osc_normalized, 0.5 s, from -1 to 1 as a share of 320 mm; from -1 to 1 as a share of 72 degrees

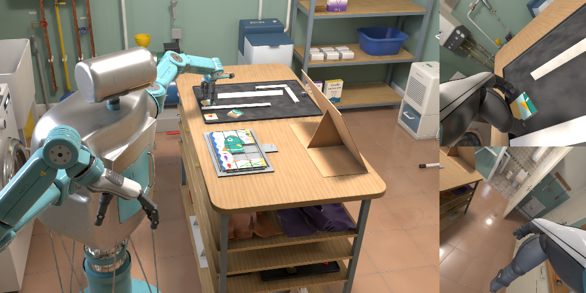R 360 -400 363, 0 0 -100, 92 38 0, 96, tips 15 -12 123, 21 106 124, 4 106 125. L 52 872 37, 0 -1 -100, 70 -71 0, 66, tips 15 -6 124, 24 -87 125, 7 -87 125. Base. Camera 823 -1108 1050, -29 81 -52, 94 35 2

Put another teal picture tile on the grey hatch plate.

[0.000, 0.000, 0.000, 0.000, 0.000, 0.000, -1.00, 0.000, 0.000, 0.000, 0.000, 0.000, 0.000, 0.000, 0.000, 0.000, -0.005, 0.013, -0.038, 0.006, -0.003, 0.000, 0.03, 0.000, -0.038, 0.000, 0.000, 0.035, 0.000, 0.000, 0.035, 0.000, 0.000, 0.000, 0.000]
